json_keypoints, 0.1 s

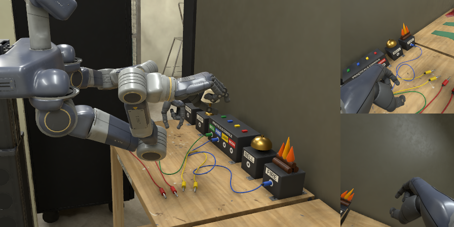R 502 -320 388, 72 0 -69, 69 0 72, 15, tips 15 26 124, 15 68 125, 6 44 74, -10 40 66, -21 39 60. L 477 102 170, -10 -33 -94, -98 20 4, 17, tips 15 -23 124, 16 -66 125, 6 -43 74, -10 -40 66, -22 -39 60. Base. Camera 186 -1174 676, 20 92 -33, 98 -21 2
{"right": {"points": [415.2, -320.0, 471.1, 489.7, -320.2, 375.4, 513.7, -320.3, 400.3], "thumb": [14.8, 26.3, 124.2], "index": [15.3, 68.1, 125.5], "middle": [6.2, 43.7, 74.4], "ring": [-9.8, 40.0, 66.2], "little": [-21.0, 38.7, 60.1]}, "left": {"points": [488.8, 140.7, 282.5, 458.6, 105.3, 170.4, 494.4, 98.0, 169.0], "thumb": [15.3, -23.3, 124.3], "index": [15.7, -66.2, 125.4], "middle": [6.1, -43.5, 73.7], "ring": [-9.9, -39.9, 65.7], "little": [-21.7, -38.7, 59.6]}, "base": [0.0, 0.0, 0.000]}

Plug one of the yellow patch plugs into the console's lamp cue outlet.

{"right": {"points": [415.3, -319.9, 471.0, 489.9, -320.1, 375.5, 513.6, -320.2, 400.1], "thumb": [14.7, 26.4, 124.2], "index": [15.2, 67.7, 125.4], "middle": [5.7, 43.0, 74.5], "ring": [-9.9, 39.9, 66.1], "little": [-20.7, 38.7, 60.1]}, "left": {"points": [506.0, 106.8, 250.0, 477.3, 65.8, 139.8, 507.1, 58.8, 138.9], "thumb": [15.3, -26.3, 124.3], "index": [14.7, -67.2, 125.4], "middle": [6.1, -43.5, 74.7], "ring": [-9.9, -39.9, 66.7], "little": [-20.7, -38.7, 59.6]}, "base": [-0.1, -0.1, 0.000]}
